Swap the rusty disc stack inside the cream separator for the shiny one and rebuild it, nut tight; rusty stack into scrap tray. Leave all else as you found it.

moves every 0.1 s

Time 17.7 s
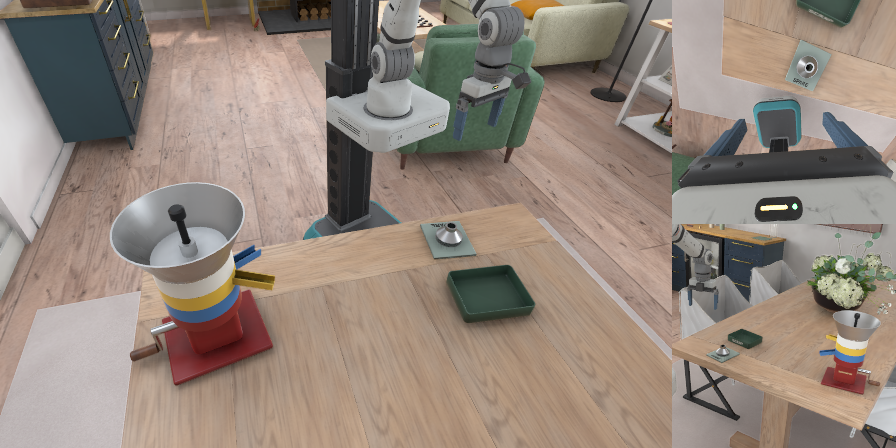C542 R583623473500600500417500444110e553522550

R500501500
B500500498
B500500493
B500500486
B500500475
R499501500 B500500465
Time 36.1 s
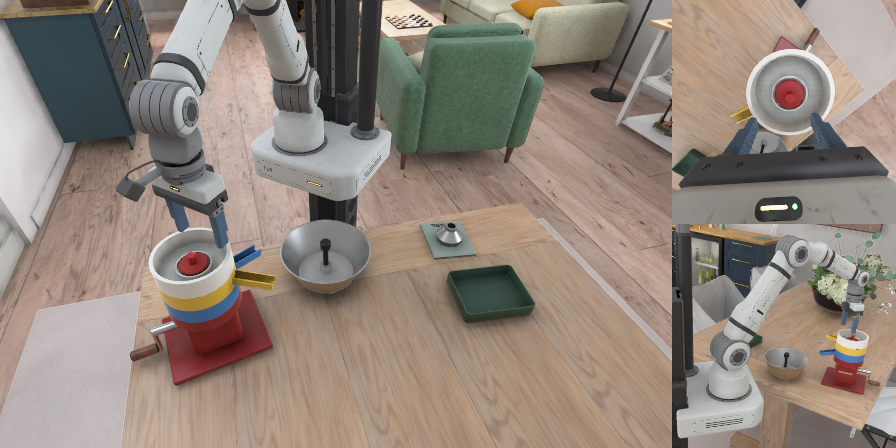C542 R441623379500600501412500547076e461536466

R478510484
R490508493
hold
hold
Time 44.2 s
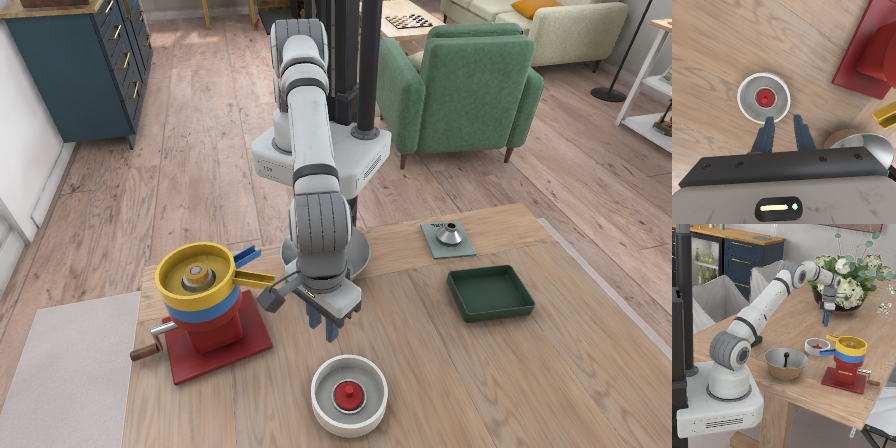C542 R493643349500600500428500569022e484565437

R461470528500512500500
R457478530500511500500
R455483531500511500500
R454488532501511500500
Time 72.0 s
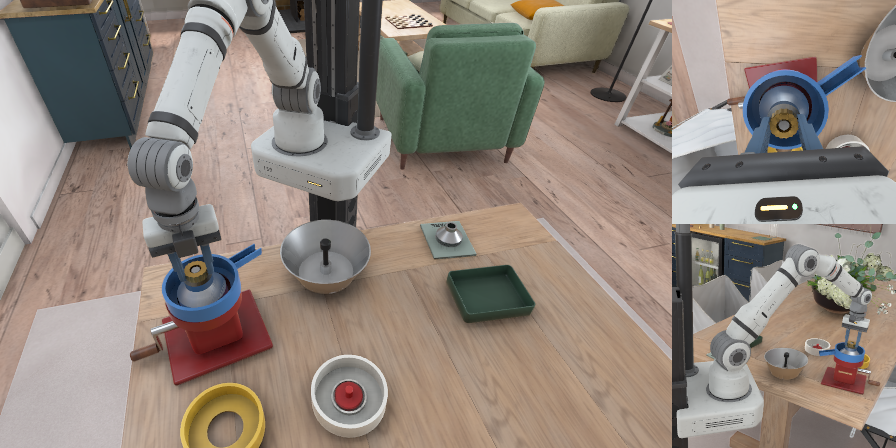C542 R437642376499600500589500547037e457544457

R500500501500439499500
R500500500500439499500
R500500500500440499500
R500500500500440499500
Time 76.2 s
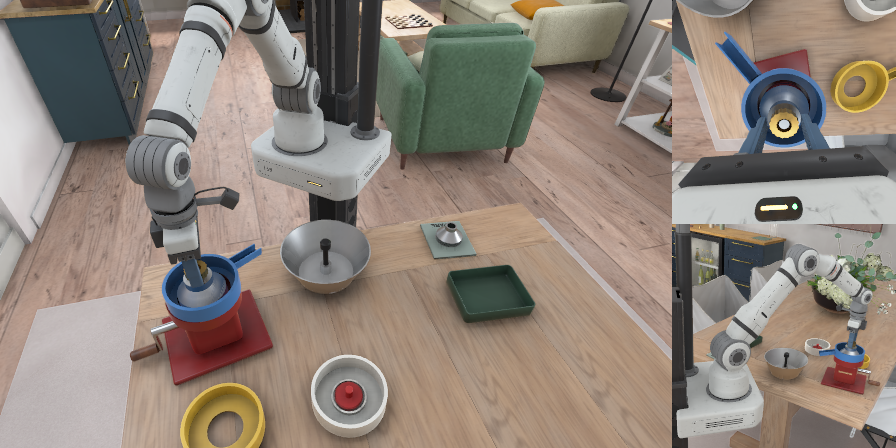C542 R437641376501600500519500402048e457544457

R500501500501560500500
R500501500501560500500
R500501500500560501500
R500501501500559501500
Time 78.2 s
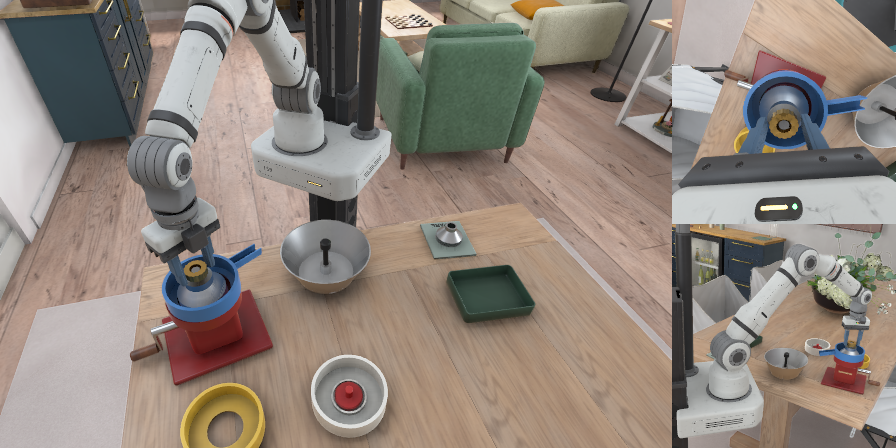C542 R437642376500600500564500577048e457543457

R500500500500560500500
R500501500500555500500
R500501500500546500500
R500501501500533500460
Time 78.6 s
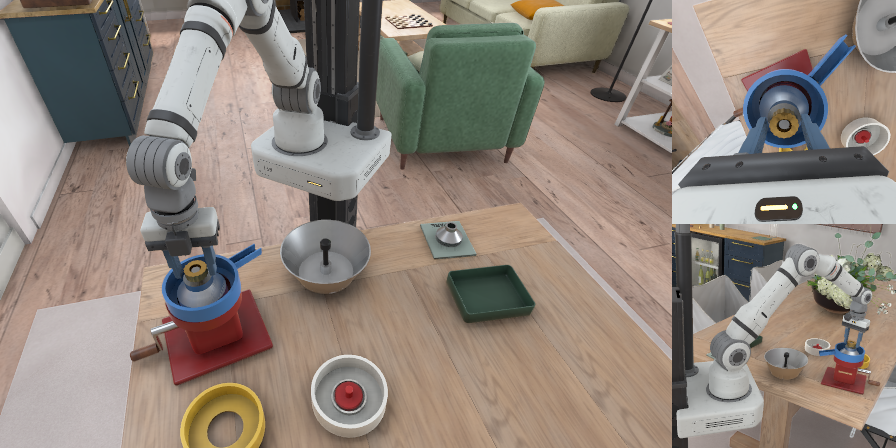C542 R437641376500600500600500506048e457544457

R500501501500519500460
R500501500500508500460
R500501500500503500490
R500501500500501500490
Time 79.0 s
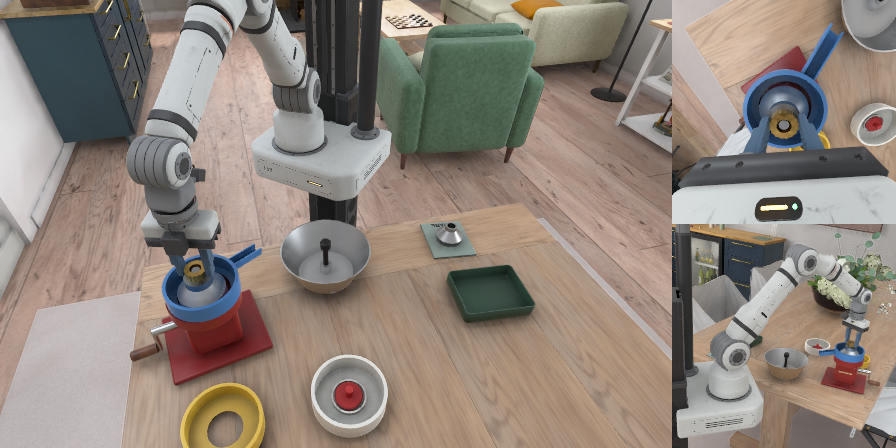C542 R437641376500600500600500494040e457543457

R500501500500500500490
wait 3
R500501500500486500500
R500501500500470500500
R500501500500455500500
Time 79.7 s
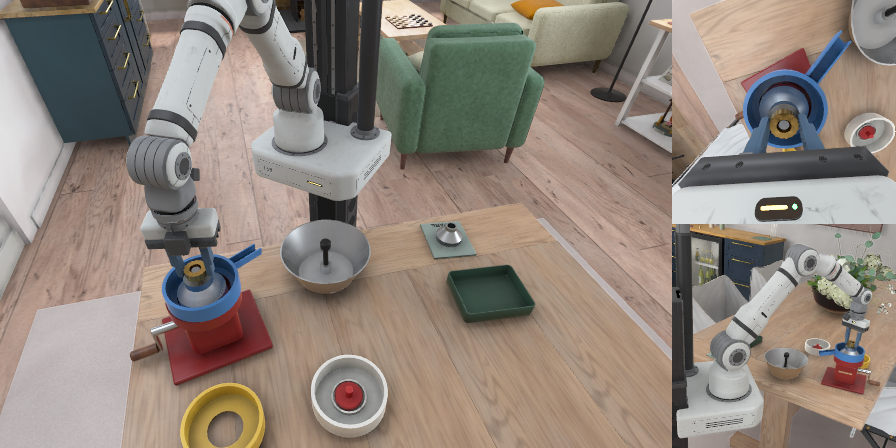C542 R437641376500600500599500513040e457543457

R500501500500446500500
R500501500500441500500
R500501500500440500500
R500501500500440500500
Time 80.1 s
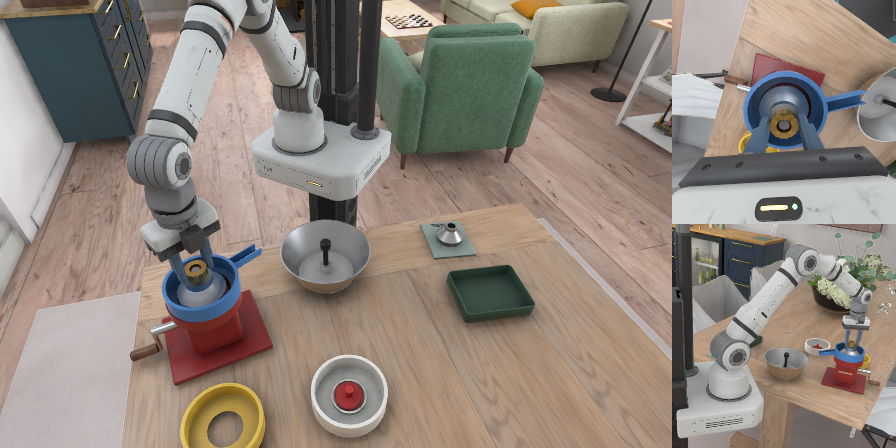C542 R437641376500600500562500579040e457543457

R501501500500440500500
R501501500500439500500
R501501500500439500500
R501501500500439499500
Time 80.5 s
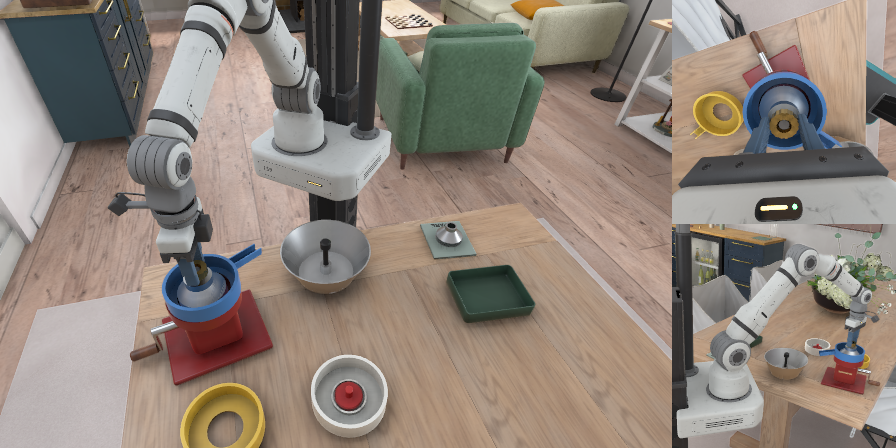C542 R437641376499600500483500599040e457543457

R501501500500440499500
R501501501500440499500
R501501501500440499500
R501501501500440499500
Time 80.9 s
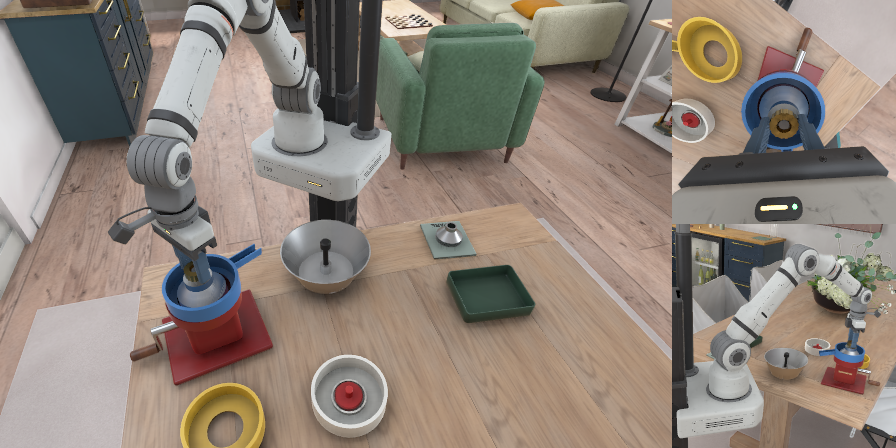C542 R437641376500600500416500554040e457543458

R501501501500440499500
R500501501500439499500
R500501501500439499500
R500501501500440499500
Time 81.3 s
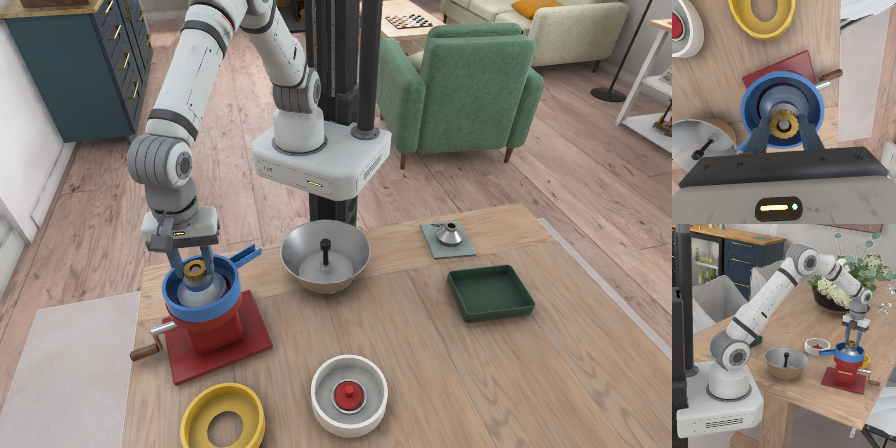C542 R437641376500600499404500474040e457543458

R500501501500440499500
R500501501501440499500
R500501501501439499500
R500501501501439499500
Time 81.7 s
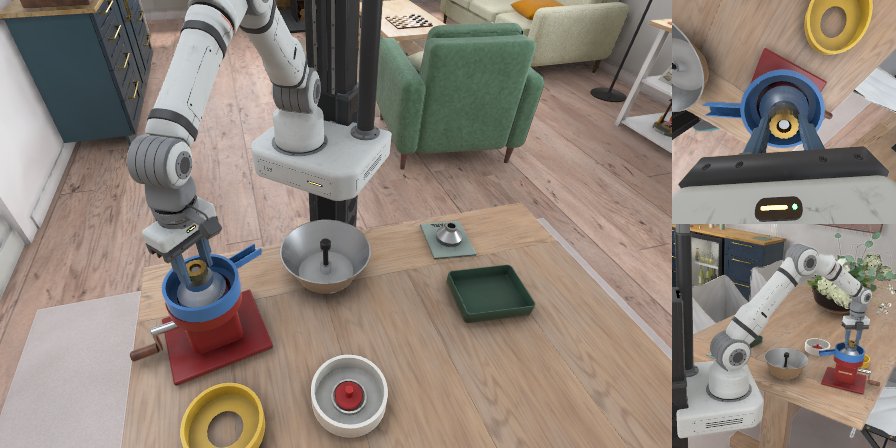C542 R437641376500600499454499411040e457543458

R500501501501440500500
R499501500500440500500
R500500500500440500500
R500500501500440499500
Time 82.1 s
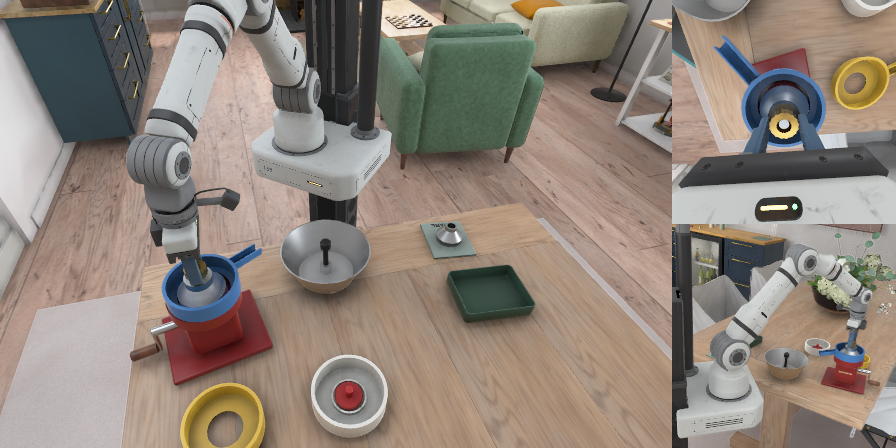C542 R437641376500600500525500403040e457543457

R500499500500441500500
R500498500500449500500
R500498500500460500500
R500500500500476500500
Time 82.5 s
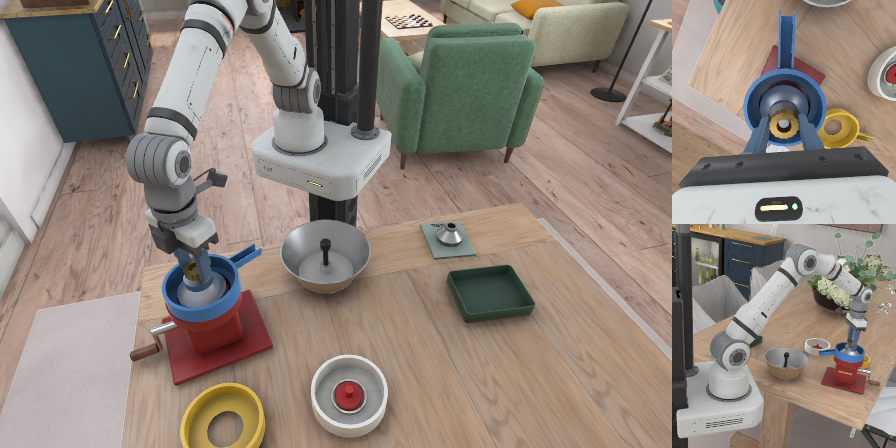C542 R437640376500600501584501447040e457543457

hold
hold
hold
R500492501
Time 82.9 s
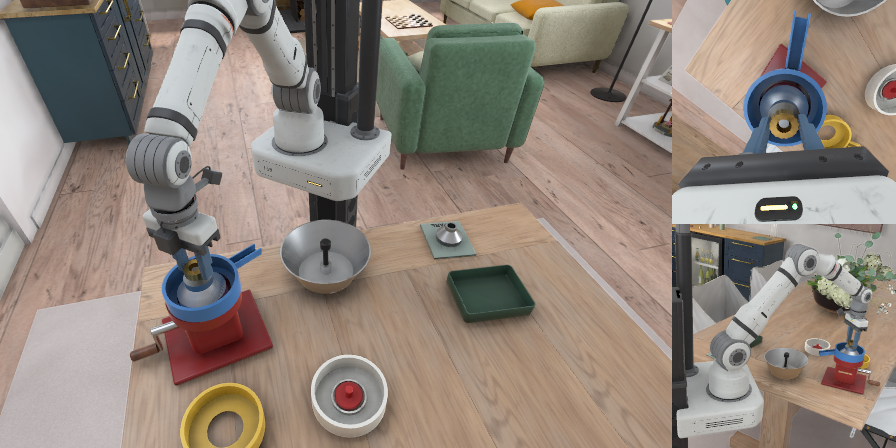C542 R437640376500600501591501459040e457543457

R500486501
R500487500
hold
hold
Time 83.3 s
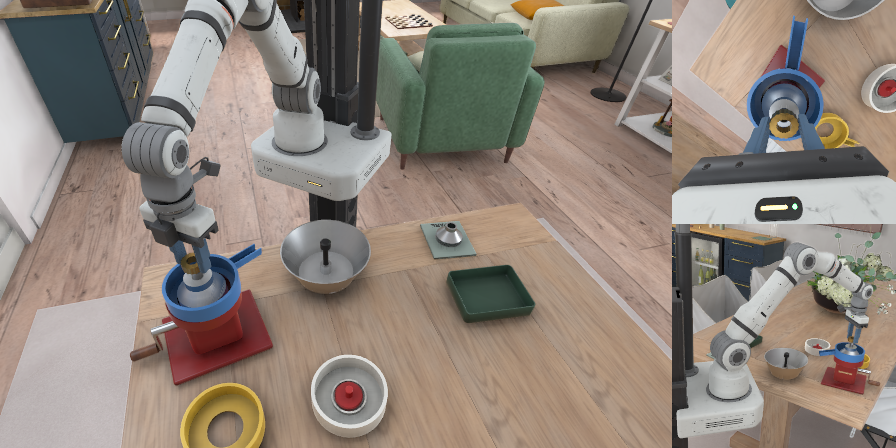C542 R437636376500600501591501459040e458542459

hold
hold
R496491505499504499500
R491483511499508499500
R480480525499513500500
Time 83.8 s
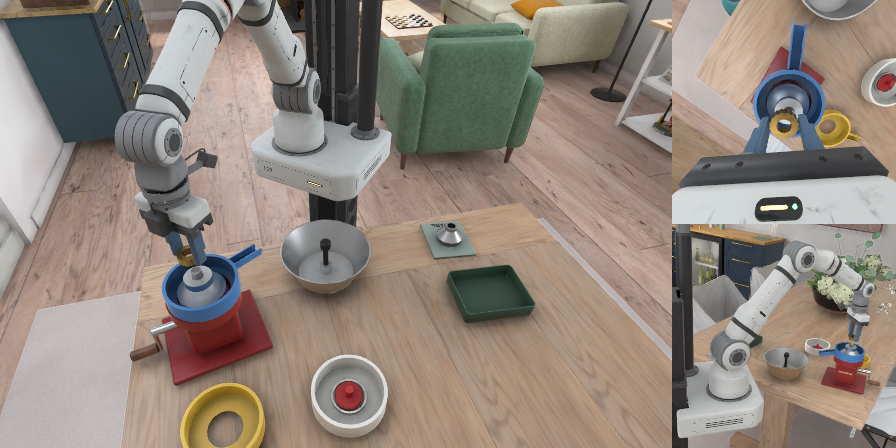C542 R434632379501600499588499453040e457540461

R471486537500517500500
R465492544501519500500
R463499546501520500500
R464508545501520501500
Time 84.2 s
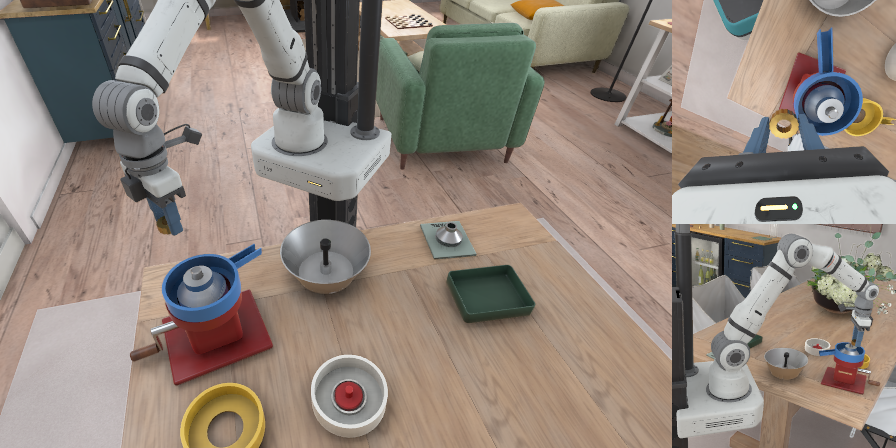C542 R421629396501600500572499431040e454533473

R466517542500520501500
R472531535500520500500
R479543527500520500500
R487554516501520500500
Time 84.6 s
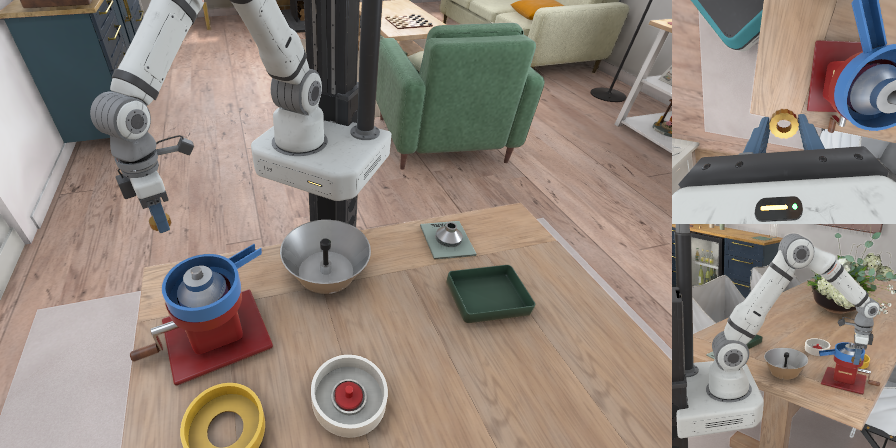C542 R411640408500600499554499416040e448532477

R493557509501519500500
R497559504500519500500
R498559503500520501500
R499559502500520501500
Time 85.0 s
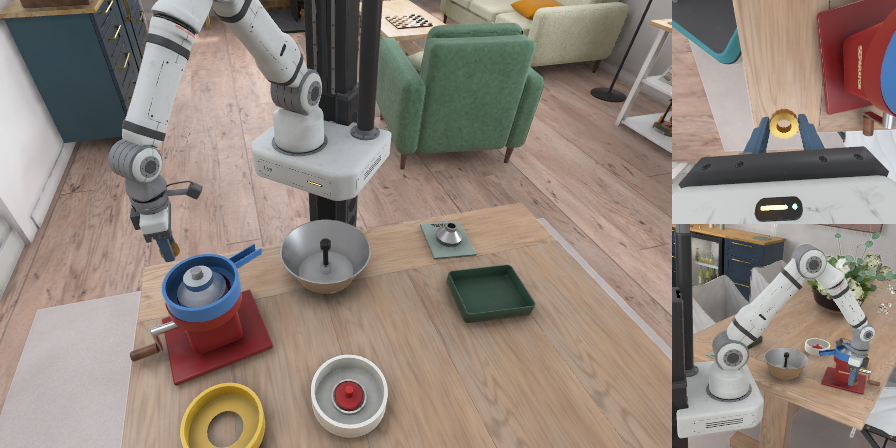C542 R409666411500600500525500403040e442540468

R499558502500519501500
R500554501500517500500
R500547501500514500500
R500533500499508500500
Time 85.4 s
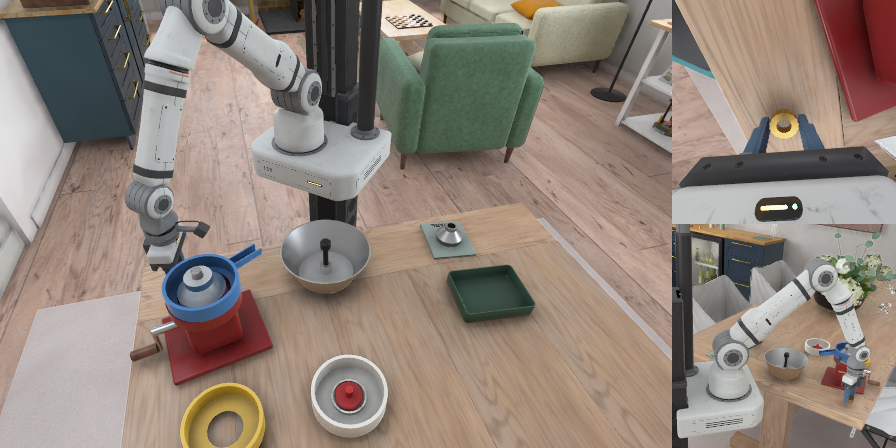C542 R408687411500600500503500400040e436551457

R500520500
R500509500500501500500
hold
hold
hold
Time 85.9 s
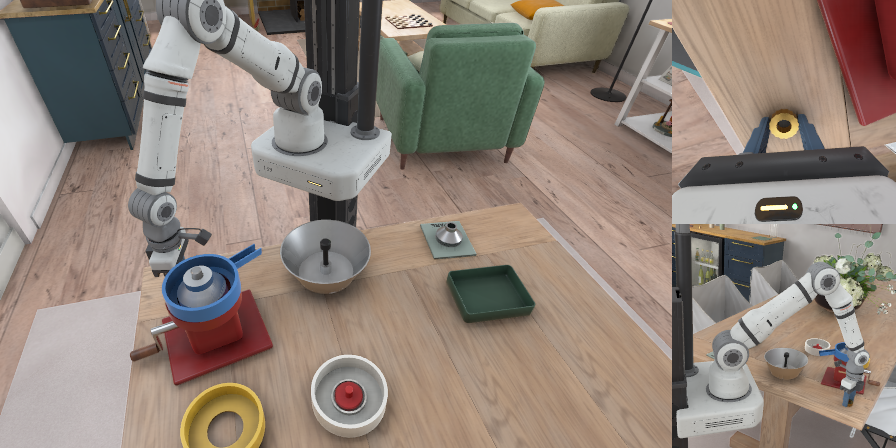C542 R408690411500600500502500400040e434554455

R500501500
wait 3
R500501500500500500510
R500501500500500500507
hold
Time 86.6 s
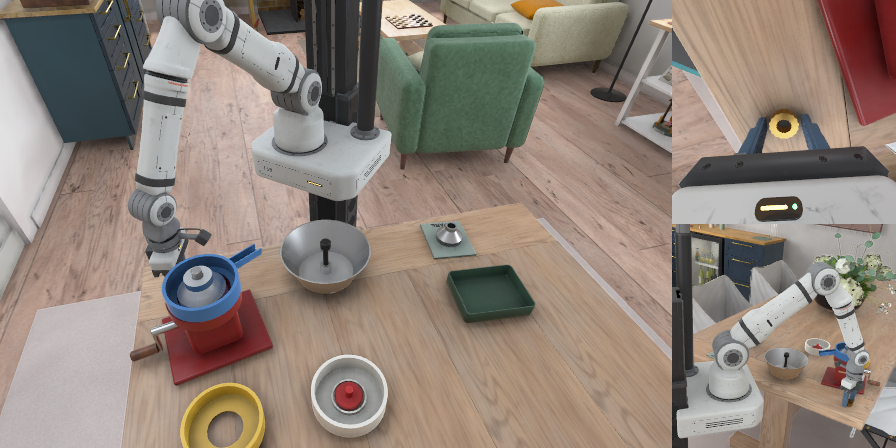C542 R408690411500600500502500400047e434554455

hold
R500497500
R500488500
R501476500500503500500
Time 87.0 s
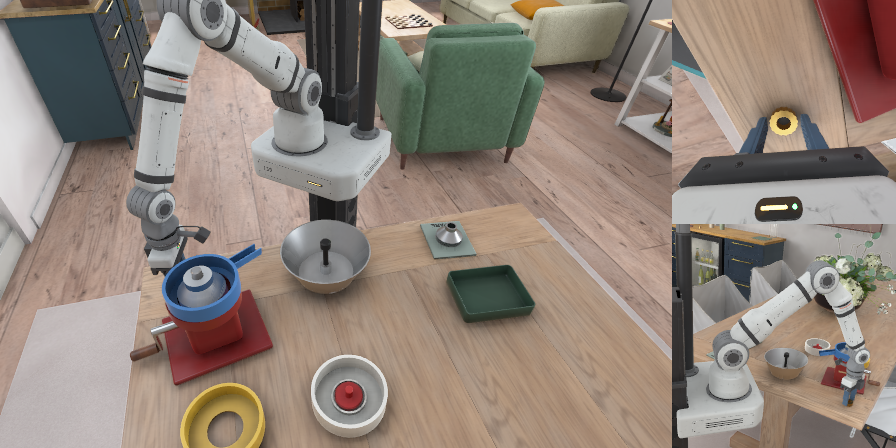C542 R408688411500600500502500400047e435553456

R504465497500510500500
R506458494500516500517
R507455491500519500500
R507455491500519500500
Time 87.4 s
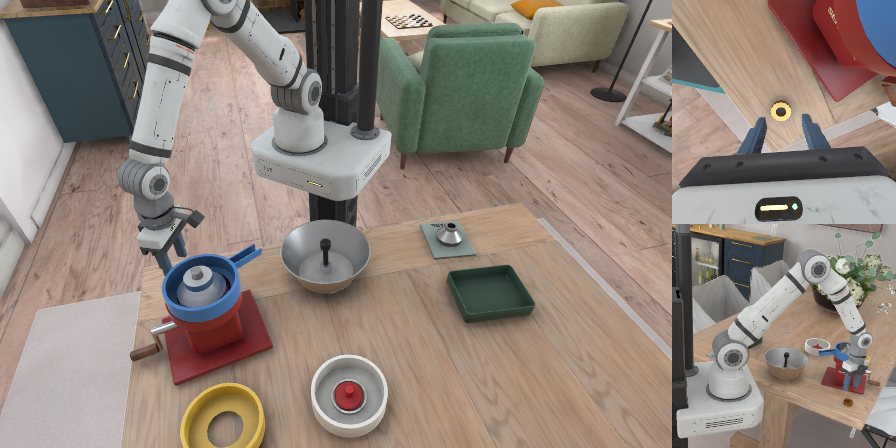C542 R410672409500600500483500401050e440544463

R507455490500519500500
R508455490500519500500
R509455489500519500500
R511456487500519500500
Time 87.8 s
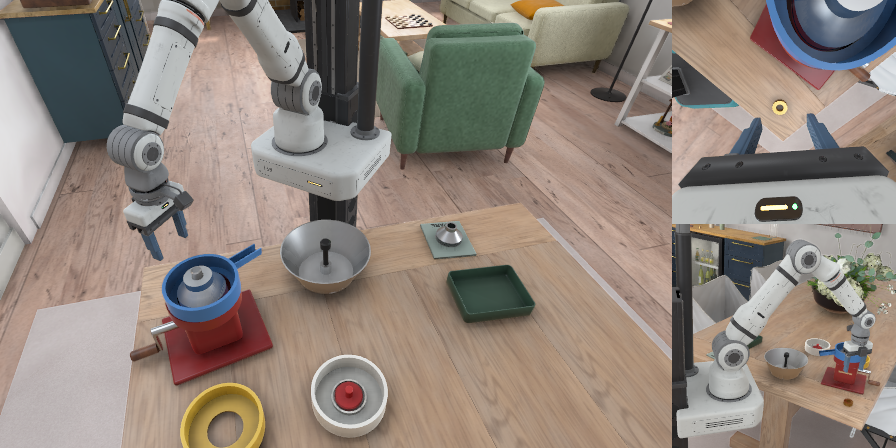C542 R414651404500600499455499411064e447537470

R512458484500519500500
R515462480500519500500
R519467476501519500500
R524474471501519500500
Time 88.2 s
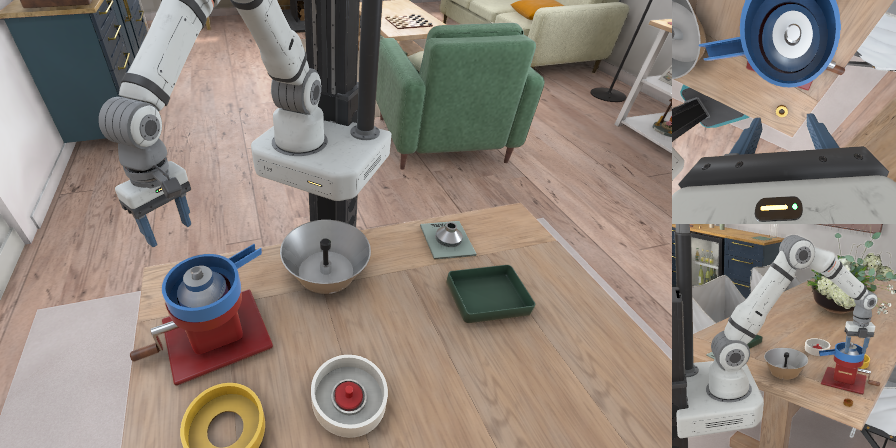C542 R421636396499600500433500426064e452534472

R527484467500519500500
R528493465500519500500
R529500464500519500500
R527505466500518500500
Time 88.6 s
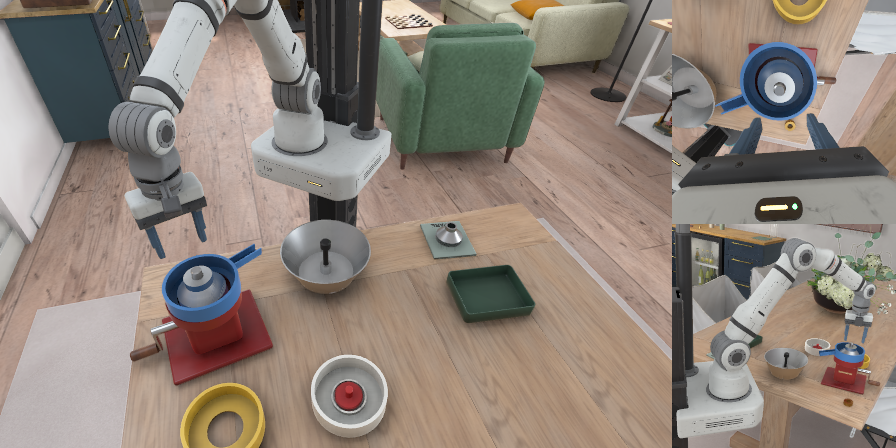C542 R430632383499600500417500444064e456538465

R521509474499514499500
R512510484499510499500
R505506493
R502503498
